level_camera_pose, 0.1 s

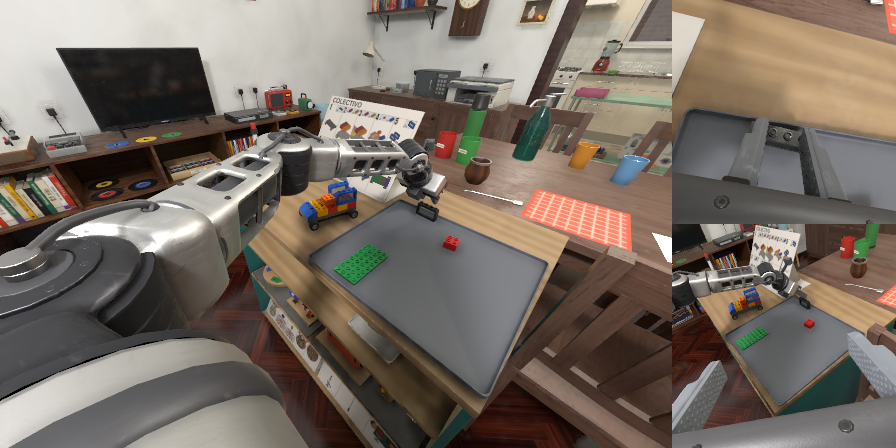R 309 47 24, -17 38 91, 98 -4 21, 110. L 266 349 611, 51 73 45, 67 0 -74, 29. Base. Head 46 36. Camera 428, 0 59 81, 100 0 0
R577512256483538591598496521110 L567587403551573545567500426029 B500500500 E500500

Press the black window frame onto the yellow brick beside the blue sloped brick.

hold
